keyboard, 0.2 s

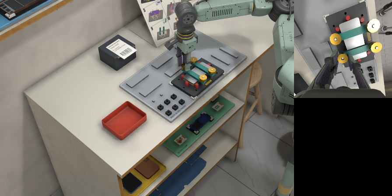R 97 1149 1246, 0 100 0, 45 0 -89, 27. Base. Camera 2080, -4 73 68, 100 5 0

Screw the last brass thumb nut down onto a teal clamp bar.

> a1 q25 z15
